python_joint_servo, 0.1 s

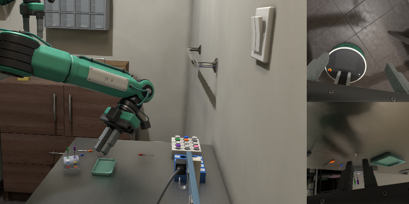R joints 82 58 -104 52 89 -115 -14, 500 -662 25, -70 -8 -71, 11 -99 1, 18. L joints 102 6 -78 79 -81 105 -105, 574 -71 306, 0 0 -100, 0 -100 0, 110. Torso joints 588. Camera -43 -1442 392, 67 71 -23, 73 -68 4
right.servo_j([1.431, 1.015, -1.808, 0.908, 1.550, -2.001, -0.242])
right.gripper.move(0.018)
left.servo_j([1.783, 0.101, -1.359, 1.373, -1.405, 1.837, -1.826])
left.gripper.move(0.110)
torso.move(0.588)

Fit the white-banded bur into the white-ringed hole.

right.servo_j([1.416, 1.009, -1.806, 0.898, 1.550, -1.989, -0.245])
